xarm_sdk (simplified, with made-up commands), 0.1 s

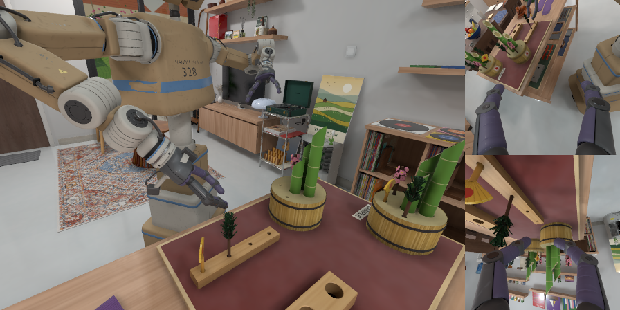R 363 -427 140, 63 36 -69, -49 87 1, 38, tips 0 -28 146, 0 27 146. L 331 141 288, 11 -75 -65, -93 15 -33, 126, tips 0 75 146, 0 -74 147. Base. Camera 525 -825 421, -29 87 -39, 95 33 2
right.set_servo_cartesian([363.3, -427.1, 139.8, 179.5, 46.4, -151.3])
right.set_gripper_position(254)
right.move_thumb(0.0, -27.5, 145.7)
right.move_index(0.0, 26.8, 146.5)
left.set_servo_cartesian([330.5, 141.0, 287.7, -153.0, -43.2, -118.5])
left.set_gripper_position(850)
left.move_thumb(0.0, 74.6, 146.0)
left.move_index(0.0, -74.1, 146.5)
base.move(0.0, 0.0, 0.0)

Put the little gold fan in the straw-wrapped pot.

right.set_servo_cartesian([343.7, -472.8, 125.4, 179.4, 47.5, -151.0])
right.move_thumb(0.0, -28.1, 145.7)
right.move_index(0.0, 27.7, 146.4)
left.set_servo_cartesian([330.7, 141.2, 287.6, -153.0, -43.3, -118.5])
